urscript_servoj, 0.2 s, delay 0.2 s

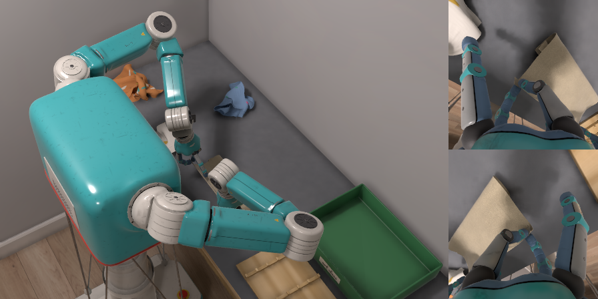R joints 66 50 -84 136 -126 84 102, 314 -160 70, 20 2 -98, -98 -1 -20, 0, tips 0 2 120, 75 0 122, 0 14 121, -76 0 122. L joints 89 32 -101 126 -117 71 119, 315 79 72, 20 -2 -98, 98 0 20, 0, tips 0 -2 121, 85 0 117, 0 -14 121, -75 0 122. Torso joints 431. Base. Camera -270 -937 1484, 37 53 -76, 83 -55 2
servoj([1.1502, 0.8643, -1.4681, 2.3695, -2.1964, 1.4665, 1.7737]) # right
rq_move(255) # right
set_thumb([0.000, 0.002, 0.120]) # right
set_index([0.075, 0.000, 0.122]) # right
set_middle([0.000, 0.014, 0.121]) # right
set_ring([-0.076, 0.000, 0.122]) # right
servoj([1.5589, 0.5626, -1.7643, 2.2077, -2.0490, 1.2323, 2.0760]) # left
rq_move(255) # left
set_thumb([0.000, -0.002, 0.121]) # left
set_index([0.085, 0.000, 0.117]) # left
set_middle([0.000, -0.014, 0.121]) # left
set_ring([-0.075, 0.000, 0.122]) # left
set_torso([0.431])
set_base([0.000, 0.000, 0.0000])

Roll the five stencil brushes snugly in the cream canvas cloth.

servoj([1.0899, 0.8390, -1.5025, 2.3117, -2.2433, 1.4276, 1.7479]) # right
set_thumb([0.000, 0.014, 0.112]) # right
set_index([0.075, 0.000, 0.121]) # right
set_middle([0.000, -0.004, 0.110]) # right
set_ring([-0.076, 0.000, 0.121]) # right
servoj([1.4890, 0.5337, -1.7982, 2.1538, -2.0887, 1.2045, 2.0569]) # left
set_thumb([0.000, -0.015, 0.111]) # left
set_index([0.085, 0.000, 0.118]) # left
set_middle([0.000, 0.006, 0.109]) # left
set_ring([-0.076, 0.000, 0.122]) # left
